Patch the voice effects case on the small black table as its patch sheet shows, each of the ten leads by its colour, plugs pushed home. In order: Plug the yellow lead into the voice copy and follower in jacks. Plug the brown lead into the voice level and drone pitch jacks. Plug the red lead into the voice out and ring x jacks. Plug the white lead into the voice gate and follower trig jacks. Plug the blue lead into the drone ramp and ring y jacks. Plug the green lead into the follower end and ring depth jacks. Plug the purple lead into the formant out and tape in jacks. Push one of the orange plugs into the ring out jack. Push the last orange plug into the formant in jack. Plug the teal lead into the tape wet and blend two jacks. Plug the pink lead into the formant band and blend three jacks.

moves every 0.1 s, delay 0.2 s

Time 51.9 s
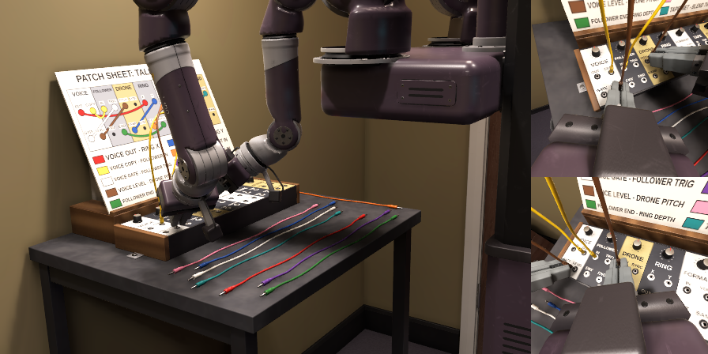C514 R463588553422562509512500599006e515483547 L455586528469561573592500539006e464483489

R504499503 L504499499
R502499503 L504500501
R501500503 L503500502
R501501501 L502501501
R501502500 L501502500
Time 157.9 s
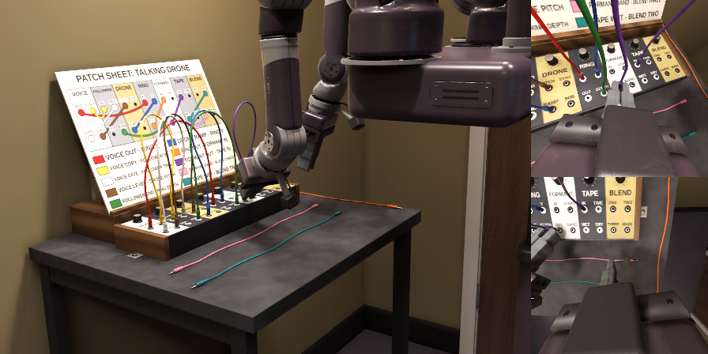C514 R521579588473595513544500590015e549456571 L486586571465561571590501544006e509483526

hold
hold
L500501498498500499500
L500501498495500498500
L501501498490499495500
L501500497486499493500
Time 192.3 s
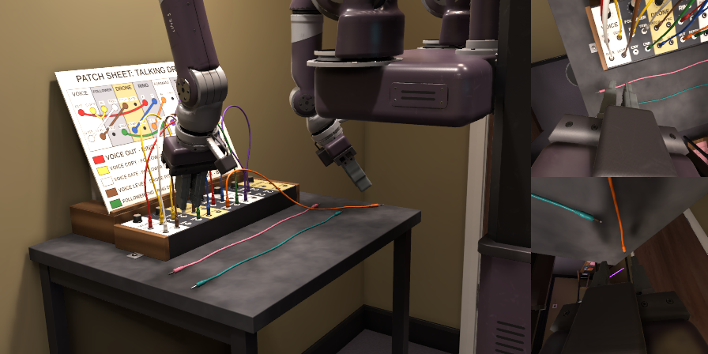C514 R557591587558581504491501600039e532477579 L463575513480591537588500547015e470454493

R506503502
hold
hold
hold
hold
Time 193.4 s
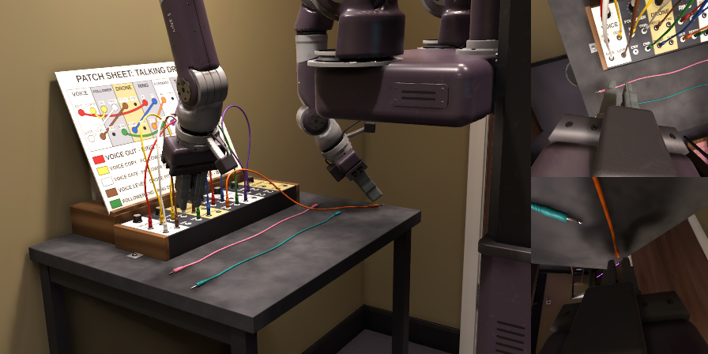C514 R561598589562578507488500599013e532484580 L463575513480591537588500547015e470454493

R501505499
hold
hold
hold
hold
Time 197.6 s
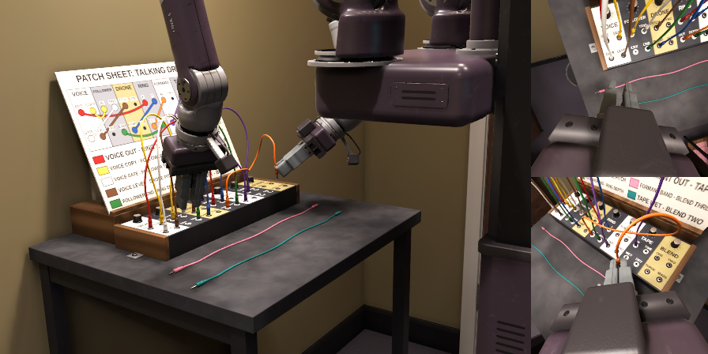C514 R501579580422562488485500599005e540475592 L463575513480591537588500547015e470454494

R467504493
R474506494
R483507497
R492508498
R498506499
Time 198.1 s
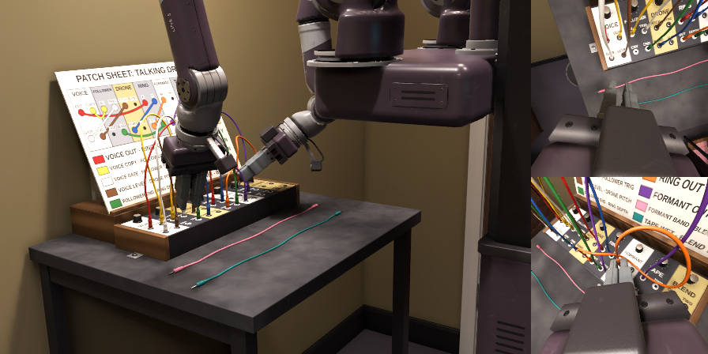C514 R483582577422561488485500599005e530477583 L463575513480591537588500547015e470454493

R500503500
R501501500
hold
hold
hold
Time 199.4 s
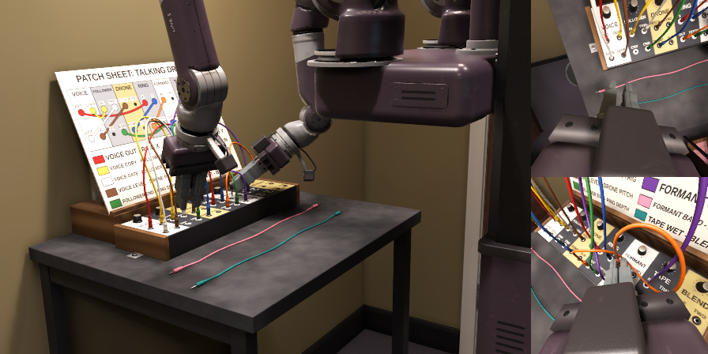C514 R480587577422561488485500599005e528482582 L463575513480591537588500547015e470454493

R500500501
R499500500
R499500499
R501500497
R502499497
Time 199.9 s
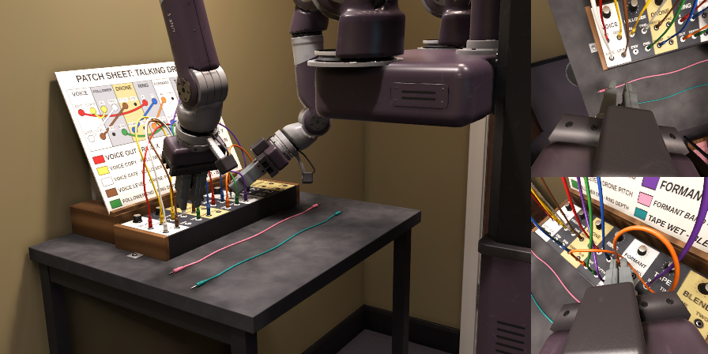C514 R480587577422562488485500599005e528483582 L463575513480591537588500547015e470454493

R504499498
R505499499
R504500501
R503500502
R501500502
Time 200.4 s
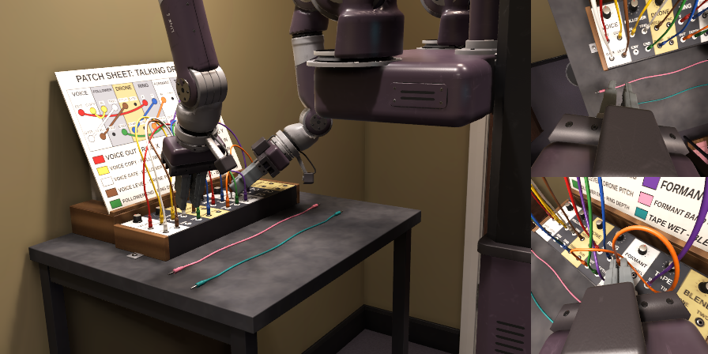C514 R481587577422561488485500599006e529483582 L462575513480591537588500547015e470454493

R499500502
R500501501
R501501499
R501502499
hold
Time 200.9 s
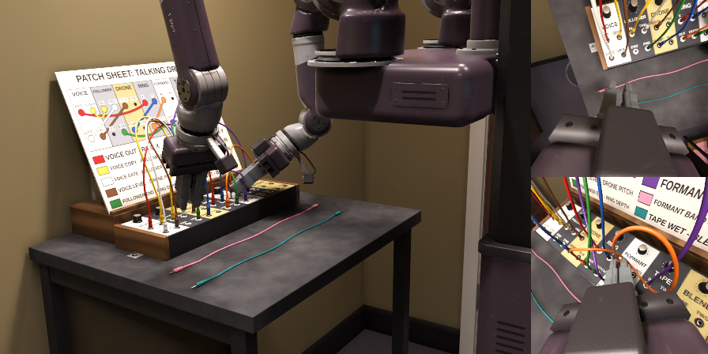C514 R481588577422561488485500599006e529483582 L463575513480591537588500547015e470454493

hold
R502501500500500496500
R502501500501500491500
R503500500502500486500
R504500500503500482500
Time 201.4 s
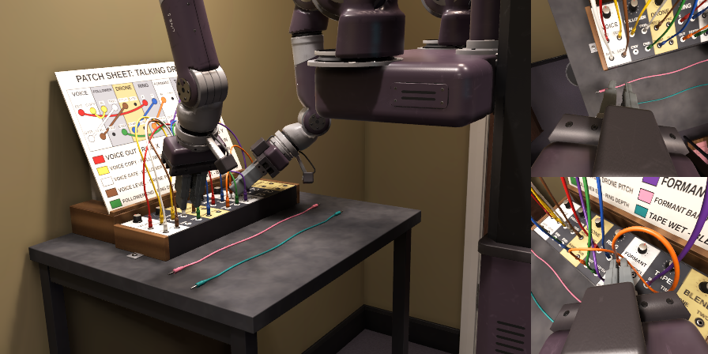C514 R480588577425566488485500599006e528481581 L463575513480591537588500547015e470454493

R505499500504501480500
R504498500504501480500
R503497499503500481500 L501499500
R503497500503500482500
R503498500502500489500
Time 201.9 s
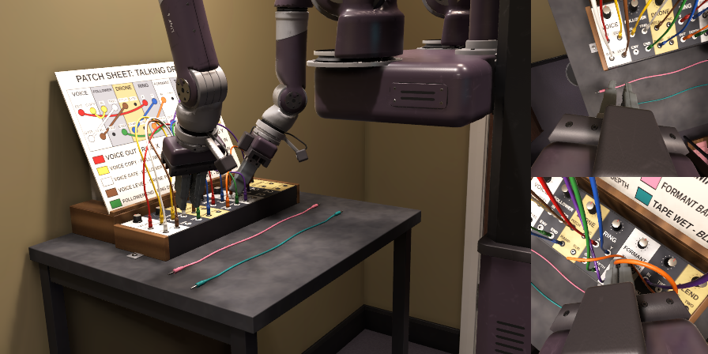C514 R481588577453588493485500599006e523469574 L462575513480591537588500547015e470454493

hold
hold
hold
hold
R502499499499500503500
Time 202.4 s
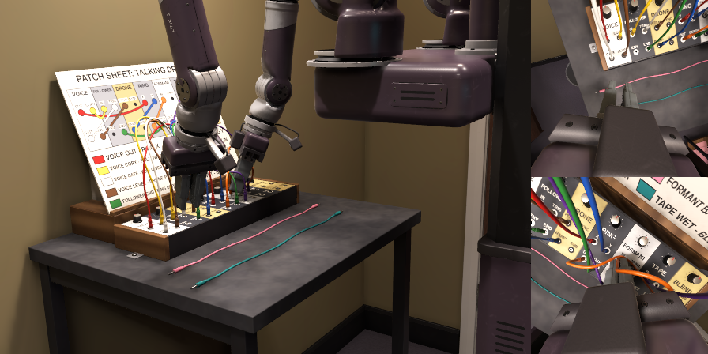C514 R482588577462592494485500599006e521467572 L463575513480591537588500547015e470454493

R502500500499500506500
R502504500
R502507500
R502508500500500498500
R502510500500500497500
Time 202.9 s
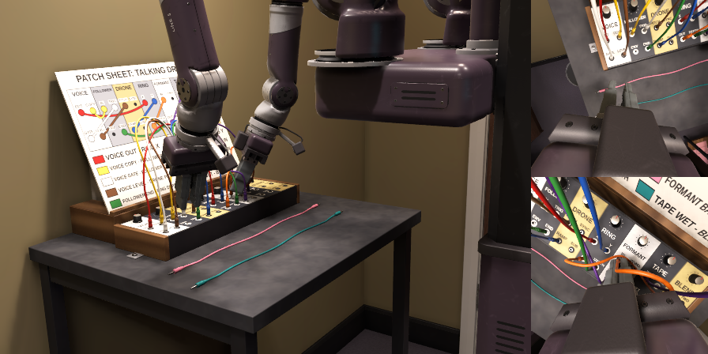C514 R482588577456590494485500599006e522469574 L463575513480591537588500547015e470454493

R503511500500500499500
R504510500500500501500
hold
R503506500500500497500
R503503499
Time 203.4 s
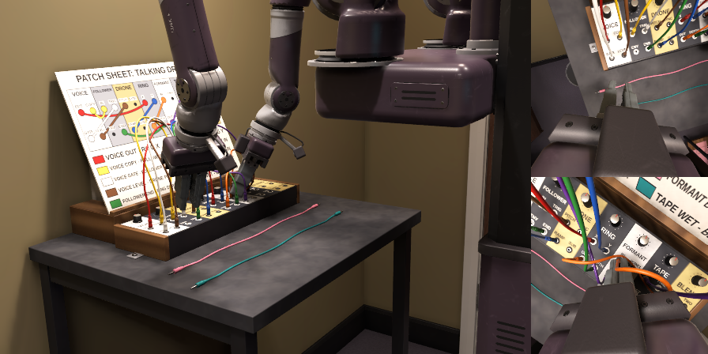C514 R482590577454589493485500599005e522471574 L463575513480591537588500547015e470454494

R502500499
R502499499
hold
hold
R502499499500500500510
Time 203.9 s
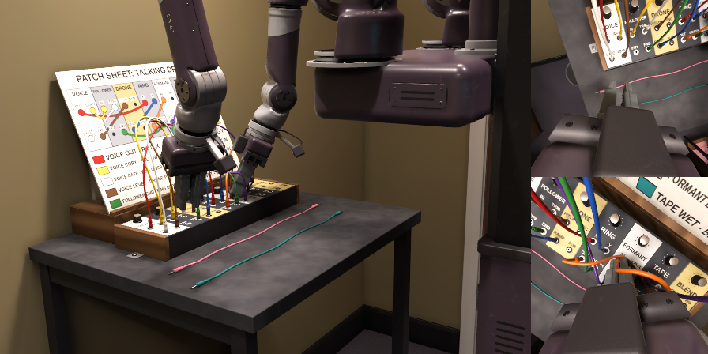C514 R482590577457590493485500599005e522470574 L462575513480591537588500547015e470454493

R502499500500500500509
hold
hold
R501499500
R502498500
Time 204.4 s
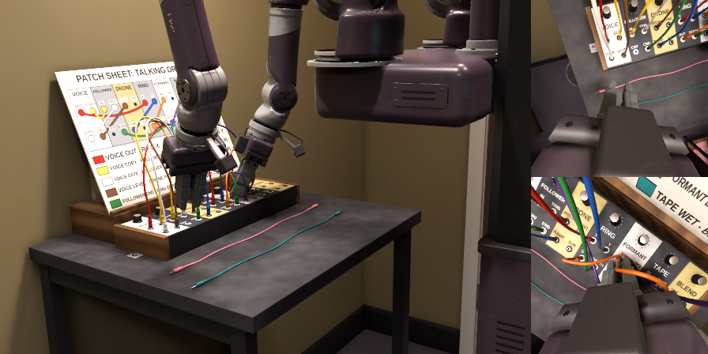C514 R482590577457590494485500599014e522470574 L463575513480591537588500547015e470454493

R509496500
R518494502
R527491505
R537489506
R543488507
R544488507
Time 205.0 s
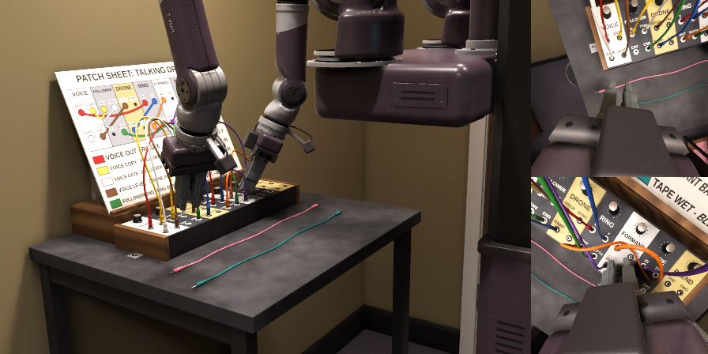C514 R491587578457590494485500599014e527465577 L463575513480591537588500547015e470454493

R539489506
R530492505
R519495503
R509498501
hold
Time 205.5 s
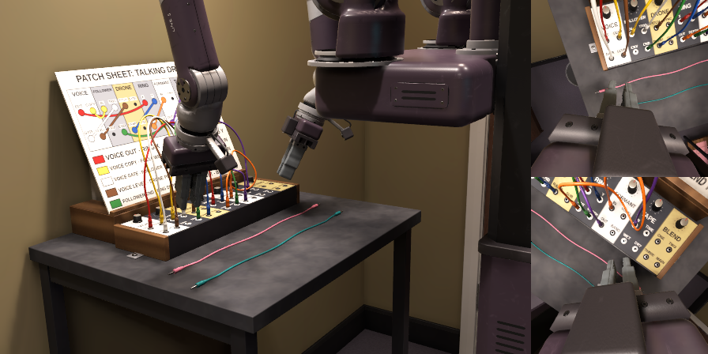C514 R511581581457590493485500599014e538459584 L463575513480591537588500547015e470454493

hold
hold
R502499500501499499526 L501500498499501499525
R503499500501497497500 L502500497497503499500
R505500499501495494500 L502501494494506498500
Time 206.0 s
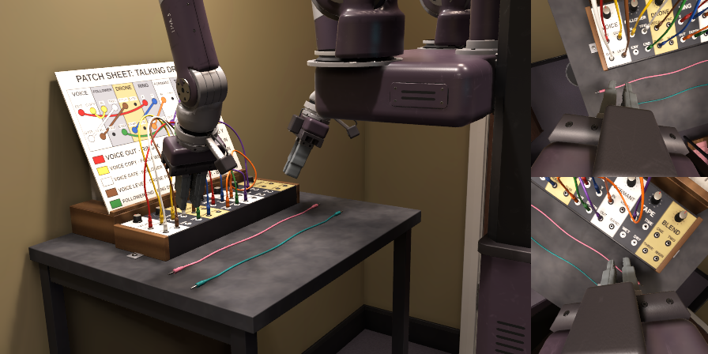C514 R512581581458590494485500599023e538459584 L463575513481591537588500547021e470454493

R508500499502494491500 L502502492492509497500
R510500498503493489500 L503503490490511496500
R510500498504491488500 L503503489488513495500
R511501499504491487500 L503503489488513495500
R511501499505491487500 L503503489487513497500
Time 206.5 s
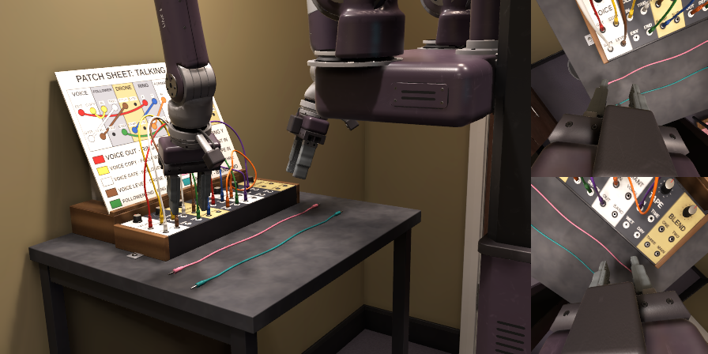C514 R516581581475596493472500596040e535456582 L463576508492597524595501530040e470452494

R511501498505491488500 L503503490487514498500
R511500498505491488500 L503503490487514498500
R511500499506491488500 L503503489487513498500
R511501498507491488500 L503503489487513499500
R510501498507491488500 L503502490487513500500
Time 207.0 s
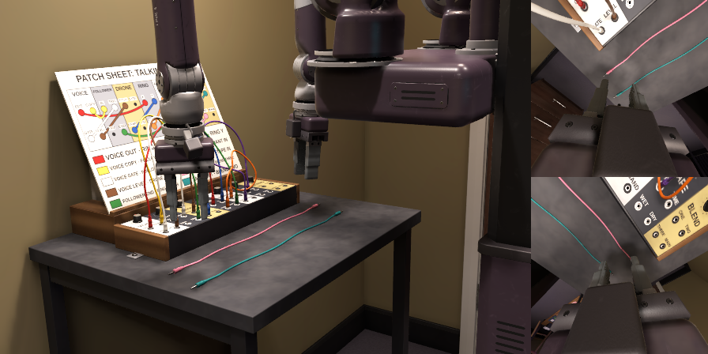C514 R522582580499600500456500590040e531455576 L464579502500600501600500505040e472453498

R510500498507491489500 L504502490486513501500
R510501498507491489500 L503503490486513502500
R511501498508490489500 L503503490487513503500
R511501498509490489500 L503503491487514503500
R510501497509491490500 L503503491487514503500
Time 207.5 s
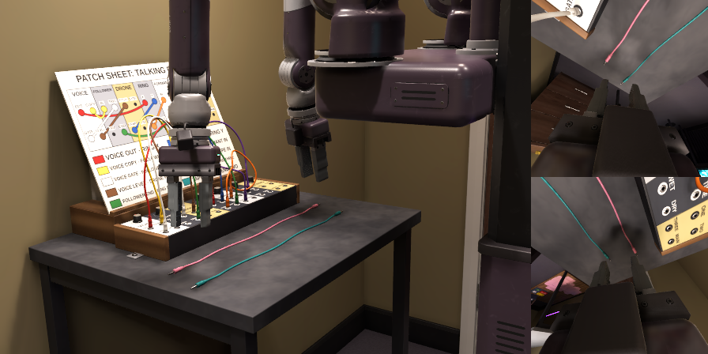C514 R527583580519597514440500580040e527458566 L465581497494597476598501480040e482458502

R510502497509491491500 L503504490488513504500
R511504498509491491500 L504506489488513505500
R512509497510491491500 L505511488488513505500
R514515496510491491500 L505516486488513506500
R515518497509492492500 L505519486490512506500
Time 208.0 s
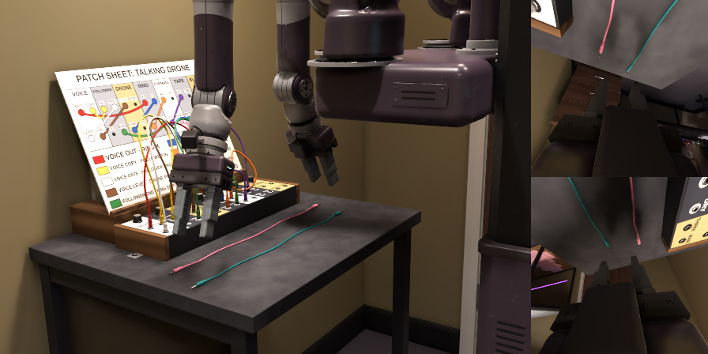C514 R533585578532588535427500568040e523465556 L467585492479588458589500455040e488466508

R514519497508493494500 L505519487492511505500
R510515497505495496500 L505514490494508504500
R506509498503497498500 L504508494496504503500
R504504499 L503504497499502501500
L502501499
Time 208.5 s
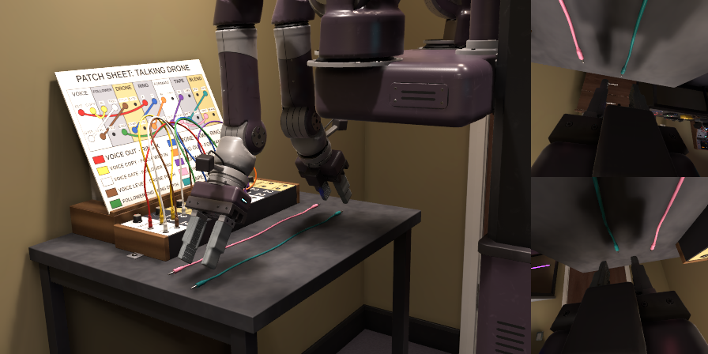C514 R538594577537579549420500559040e520479548 L468593486464579450581500441040e494479511

R501499499500500500500 L501499500500500500500
hold
hold
hold
R501506501500499500473 L501505500500500500474
R501512502 L501511499
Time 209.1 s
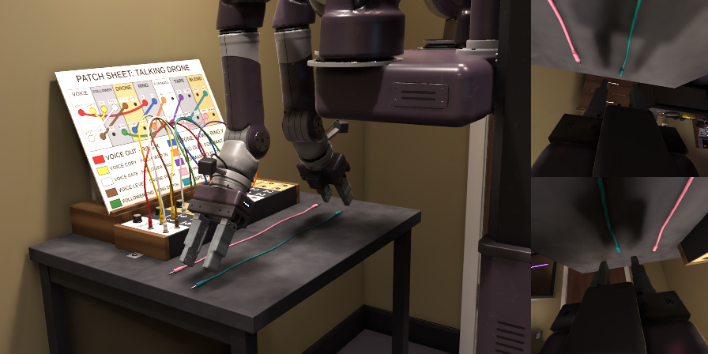C514 R539594577537579550419500559040e520479547 L469594486464579450580500441040e494480511

R501514502 L501514499
R501513501 L501513500
R501509500 L501508500
R500505499 L501504500
hold
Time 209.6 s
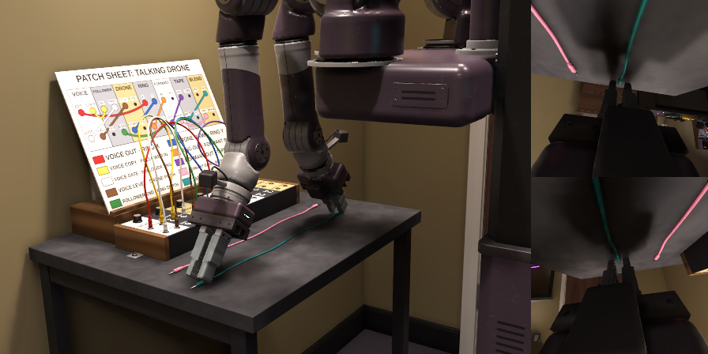C514 R539601578537578550419500559013e520486548 L468600486464579450580499441014e493486512

L501502500501499500500
hold
hold
hold
R501502499499500501487 L501502500500500499486
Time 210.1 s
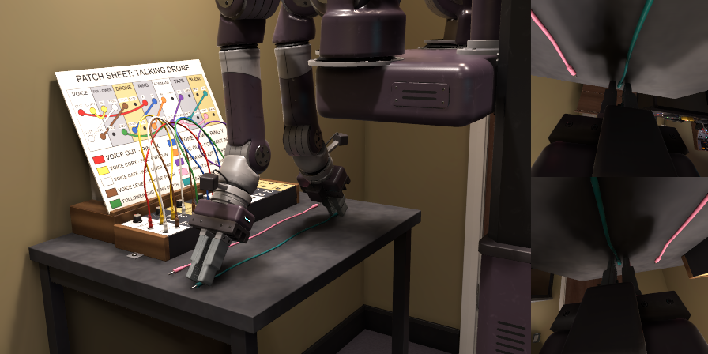C514 R539601578537578551419500558013e519486548 L469600486463579450581500441014e493486512

hold
hold
hold
hold
hold
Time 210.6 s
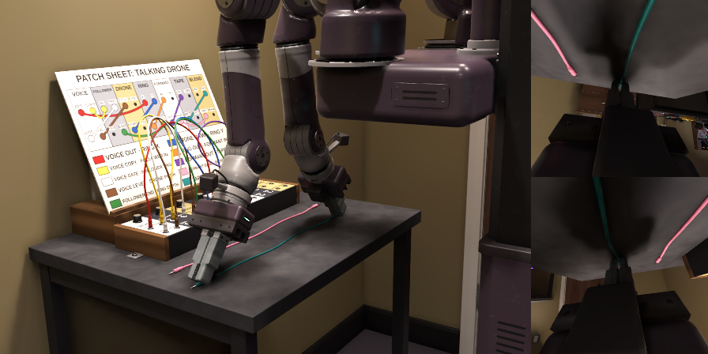C514 R539601577536579550419500558006e520486548 L468600486463578450581500441006e493486512

R500499501499500502500 L501499499502500499500
R500496502497500504500 L502496500504500498500
R501490503495500506500 L502490503507500497500
R502485505492500509500 L502485505510500496500
R503482508489500510500 L503482507512500494500
R504481511486500509500 L504481511513500491500
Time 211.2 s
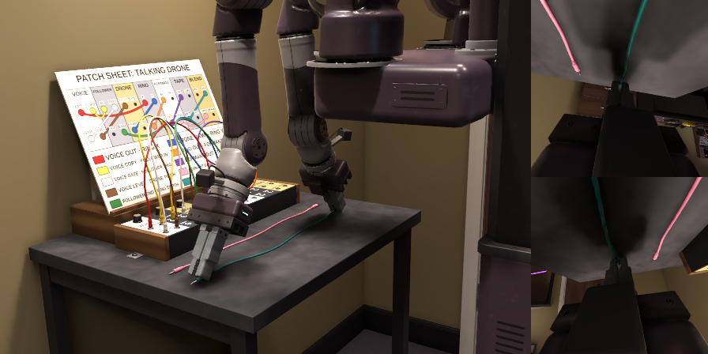C514 R539597579528585544419497559006e524478553 L469596487467585459581503441006e493479507

R504481516485500507500 L505482516512500489500
R504482519484499506500 L505484520511500487500
R504484522483498506500 L506485524511501486500
R505486523484498507500 L507486526512502487500
R505488524485499508500 L507487529512501488500
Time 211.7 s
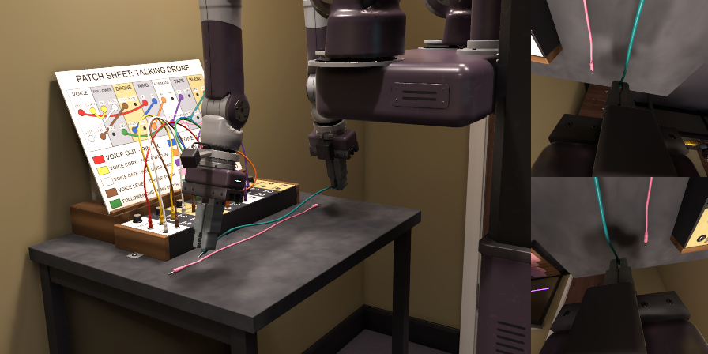C514 R540588588514598516418502558006e538462575 L471587496486597479580499440006e487463503

R504489524486501509500 L509489530513501489500
R504491524488503511500 L509491531514500490500
R504492523489504512500 L509492531514498492500
R504493521491506513500 L510493530515496494500
R504495519493508514500 L511494530516494495500
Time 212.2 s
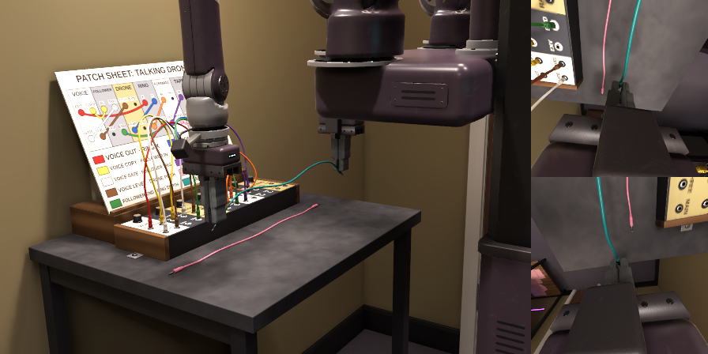C514 R542582601494599491419501559006e550455600 L476581513504600502579498439006e479455508

R503495517494510515500 L510495528516492497500
R502495515495511514500 L510497526515491498500
R501497513496512513500 L509497524515490499500
R501498512496513513500 L507497523514489500500
R501497510496514512500 L507498521513488500500
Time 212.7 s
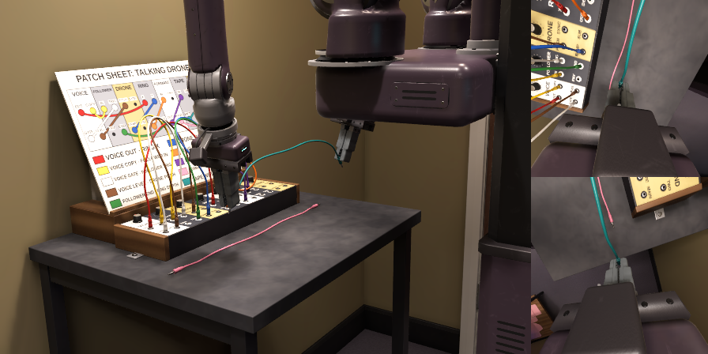C514 R543580610466593484434488574006e567457609 L481579528507595531588509453006e482455506

R501497508496515512500 L508498520513487500500
R501498507496515511500 L507498518513487500500
R501498506495514511500 L507499517512487499500
R500499505495515511500 L507499516512487499500
R500499504495515510500 L507499515511486499500
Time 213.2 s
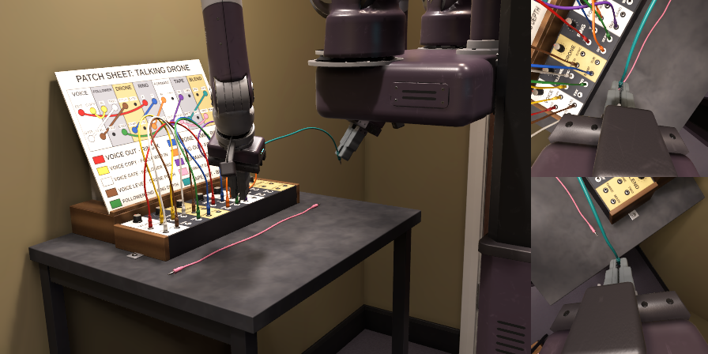C514 R544579615443581489460484590006e578463613 L486578540498585553596516478006e488460508

R500499502494515509500 L507499514511486498500
R499499500493514509500 L508500514511486497500
R497499498492514509500 L508500513511487497500
R494499496492513509500 L507500513511487497500
R488499490493510508500 L506499513511487496500
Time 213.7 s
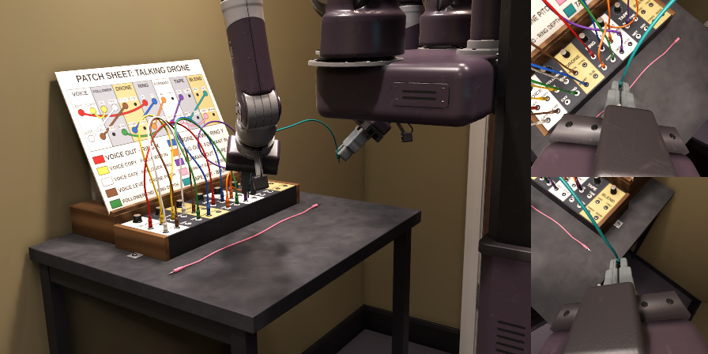C514 R543579617428569499489491599006e586470615 L490577548486573567599513506006e495467513

R481499483494507506500 L507500514510489495500
R472499478496505504500 L509500519509491495500
R466500478 L512500525507494496500
R462501483 L512500531504497498500
R460501489 L510500536
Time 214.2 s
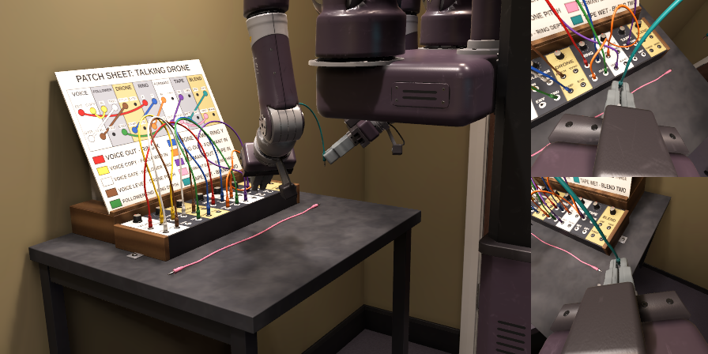C514 R531579609422562502503500600006e576474614 L495578559479562575596501526006e505474521

R459501494 L505502537
R459502497500500501500 L498503535500500500500
R464503498 L495505528
R472505498 L494506521
R483506499 L496506512
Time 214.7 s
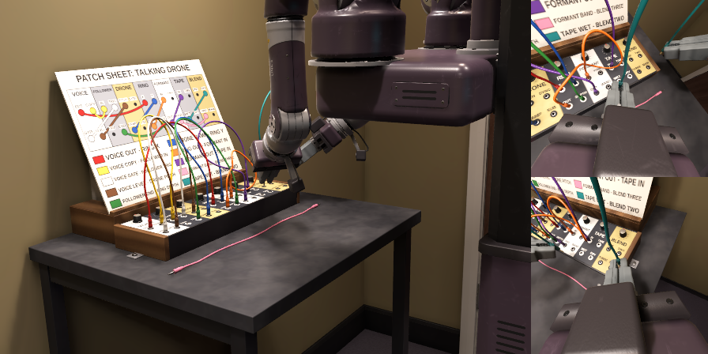C514 R509582607421562502503500600006e554476607 L496580579478561576596500527006e511476527

R491506499 L499506504
R497505499 L500505500
R500503499 L500503499
hold
L500500498
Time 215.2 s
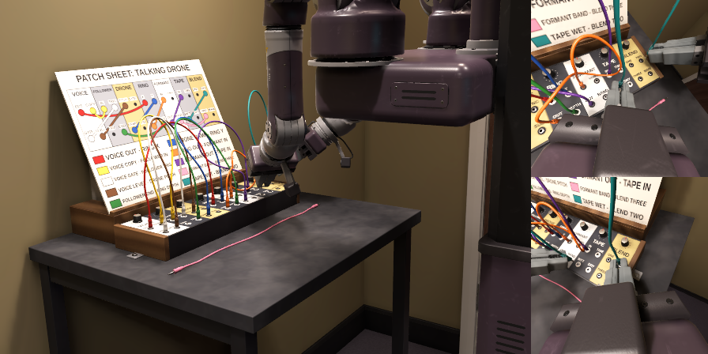C514 R504585607421562502503500600006e550480606 L495583583478562576596500527006e511480529

hold
hold
R500499499
hold
hold
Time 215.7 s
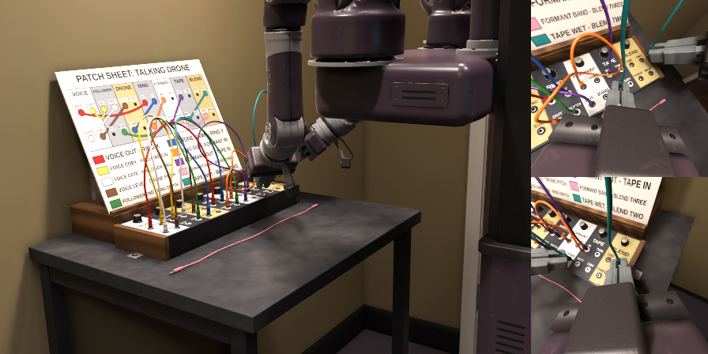C514 R504585607421562502503500600006e550480606 L495583582478562576596500527006e511480529

hold
hold
R499499497 L499499498
hold
L500499498
hold
